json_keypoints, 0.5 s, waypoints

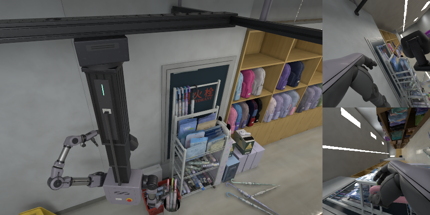R 327 -355 734, 68 2 74, 0 -100 2, 38, tips 15 21 124, 23 76 126, 5 73 125, -13 69 121, -33 70 110. L 202 213 1525, 34 -47 -81, -69 46 -56, 96, tips 15 12 123, 26 -105 124, 5 -106 125, -16 -106 122, -40 -102 103. Base. Camera -886 -347 2579, 84 5 -55, 6 -100 1
{"right": {"points": [246.2, -356.4, 645.7, 327.1, -325.5, 733.7, 327.4, -383.5, 734.6], "thumb": [14.8, 21.2, 124.3], "index": [23.1, 75.5, 125.5], "middle": [5.0, 72.8, 124.9], "ring": [-12.7, 68.9, 121.5], "little": [-33.0, 70.4, 109.8]}, "left": {"points": [161.7, 270.3, 1622.1, 161.9, 240.0, 1492.3, 242.3, 186.7, 1556.7], "thumb": [15.0, 12.0, 123.1], "index": [25.9, -105.4, 124.4], "middle": [5.0, -106.2, 125.3], "ring": [-16.1, -106.3, 121.7], "little": [-39.7, -102.0, 103.2]}, "base": [0.0, 0.0, 0.000]}

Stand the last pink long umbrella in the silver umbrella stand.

{"right": {"points": [188.4, -359.4, 678.2, 269.3, -309.0, 765.9, 269.7, -406.1, 767.5], "thumb": [14.9, 0.7, 124.4], "index": [25.0, 96.3, 125.6], "middle": [5.0, 94.3, 125.3], "ring": [-14.8, 93.3, 121.7], "little": [-37.8, 92.0, 108.0]}, "left": {"points": [161.4, 270.2, 1622.2, 161.5, 239.9, 1492.4, 241.9, 186.6, 1556.8]}, "base": [0.2, -0.1, 0.000]}
